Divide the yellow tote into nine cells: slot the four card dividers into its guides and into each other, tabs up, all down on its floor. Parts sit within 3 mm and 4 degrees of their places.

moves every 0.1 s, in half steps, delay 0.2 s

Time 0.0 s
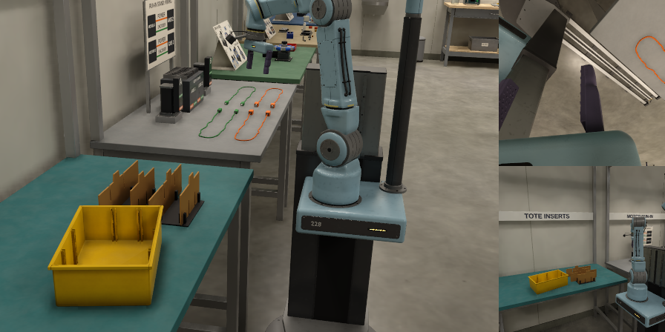C520 R504596755489599497432494573072e562539693

hold
R500496500
R500482500e500482500
R500466500e500464500
R500454500e500456500
R500448500e500458500
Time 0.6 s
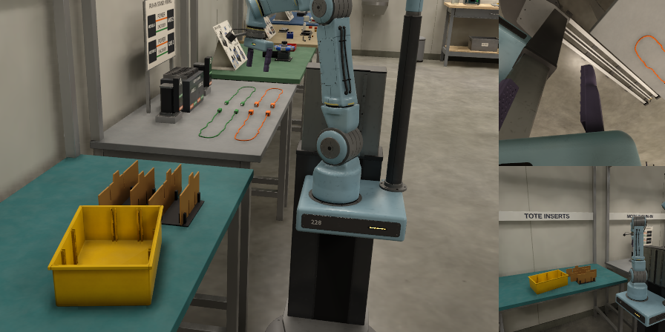C520 R504593755489599498432494573072e562538693

R500450500e500458500
R500458500e500458500
R500460500e500458500
R500466500e500460500
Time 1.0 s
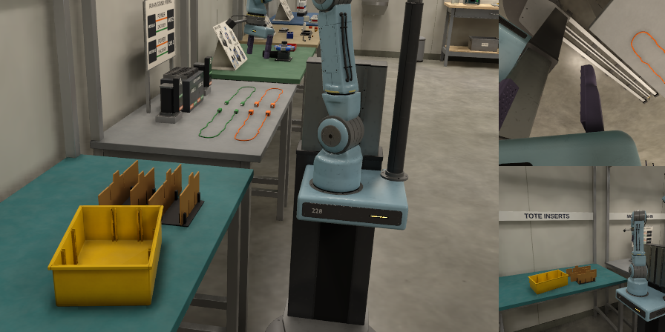C520 R504582755489599497432494573072e562528693

R500478500e499464501
hold
hold
hold
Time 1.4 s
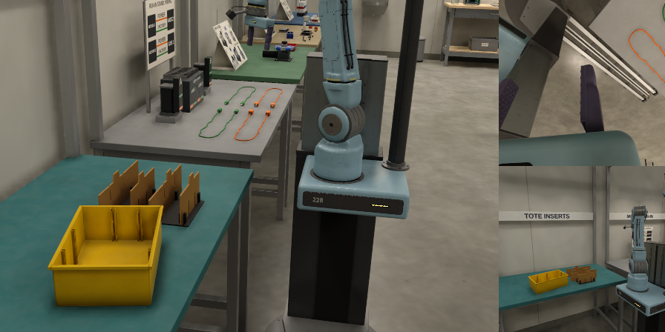C520 R504576755489599497432494573072e562519693

hold
hold
B500500498
B501500488
B503500473
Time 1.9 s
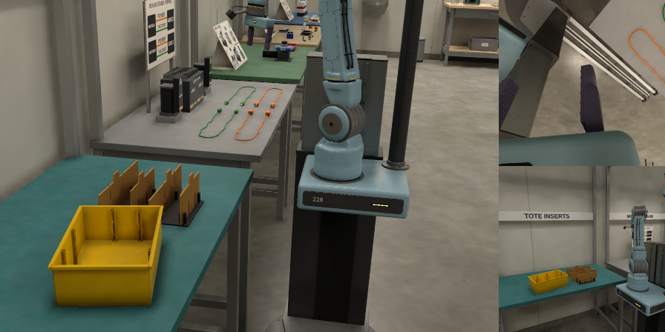C520 R504576755489599497432494573072e562519693

B505500459
B506500446
B507500437
B508501431
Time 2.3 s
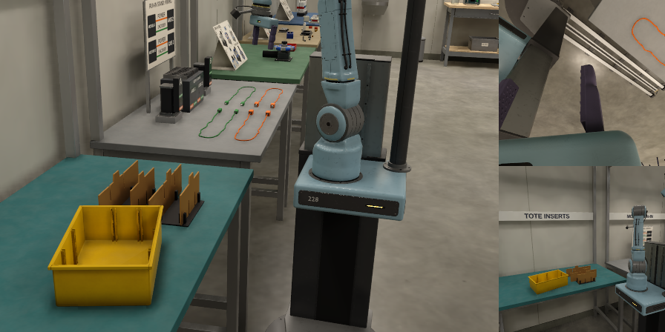C520 R510576760488599498439494579072e561519693

B508502431
B507502432
B506502438
B506501447
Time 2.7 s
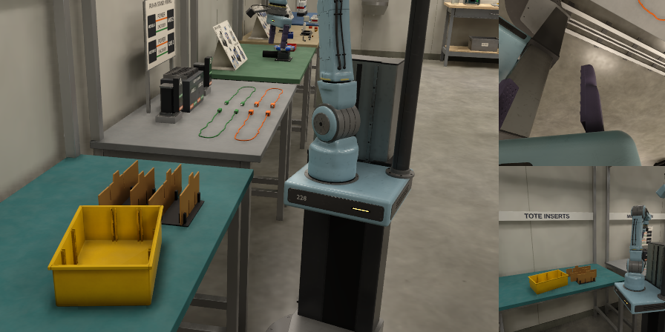C520 R525576769488599501457494590072e561519693

B504501460
B502502475
B501501489
hold
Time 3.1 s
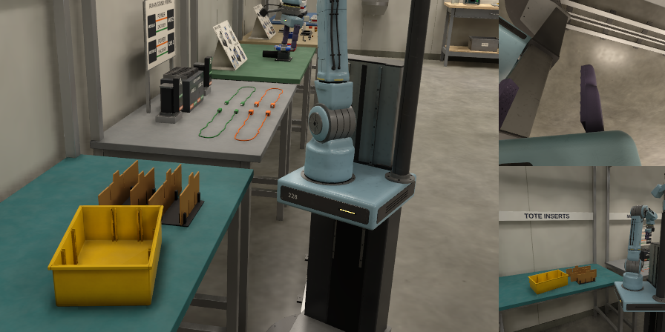C520 R536576773489599503471494595072e561519693

hold
hold
hold
hold
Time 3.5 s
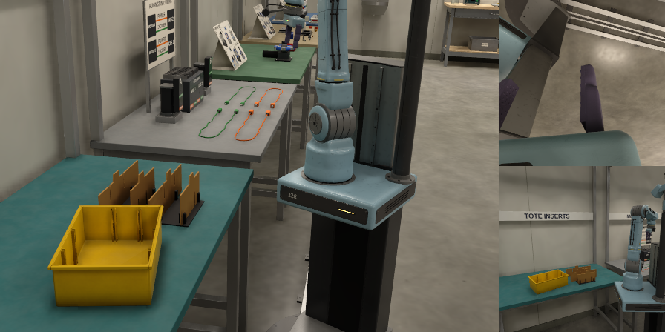C520 R537576773489599503472494596072e561519692

R485506487503496503473
R467514471506492505500
R448520450509488511500
R432528435512486514500
R423532427512484516500
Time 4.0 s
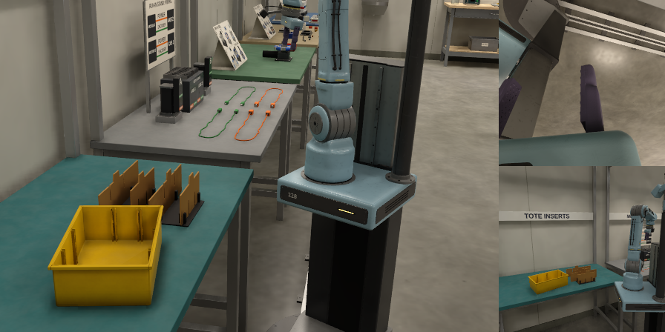C520 R534578770487599505469491595063e562518690

R418532423511482518500
R417532422508480521500
R415532421507480522500
R415532421504480522500
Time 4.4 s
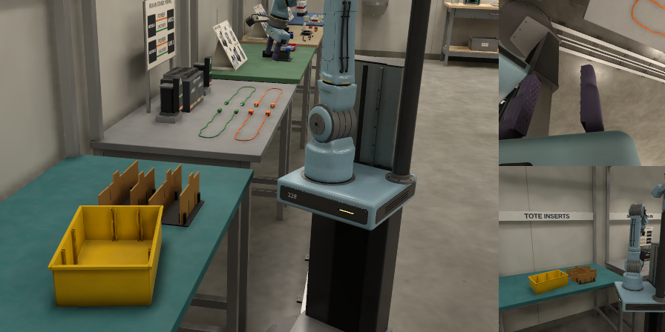C520 R517585755474596511460479589045e567517679

R418532421502480521500
R417534419500478521500
R417532419497478519500
R415532418492478517500
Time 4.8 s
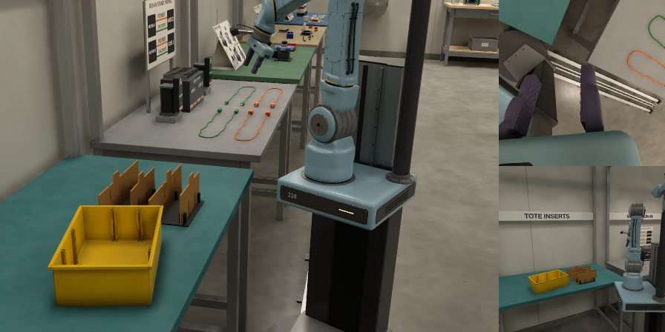C520 R499592738457590509451469582045e570517674

R416532416492478517500
R419532419492478515500
R418534418489476512500
R416534416489476509500
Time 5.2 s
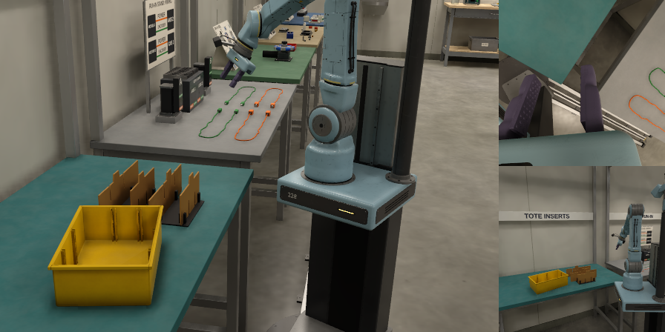C520 R480599720445584498443464574045e566517677

R418532418489476506500
R419532416489476503500e428512535
R418534418489476501500
R421534420489478498500
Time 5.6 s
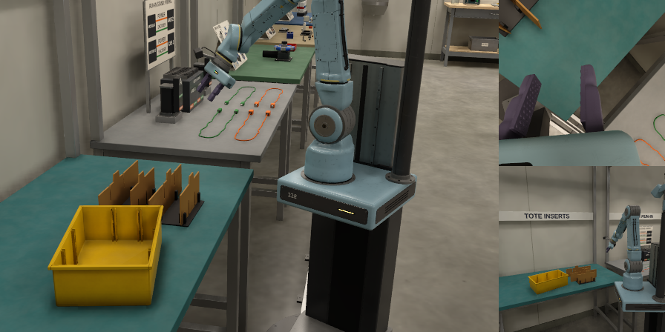C520 R463607702442579482433466566045e553519683

R422534416490476496500
R421534415490476493500
R421534418491476492500
R421534420492474490500
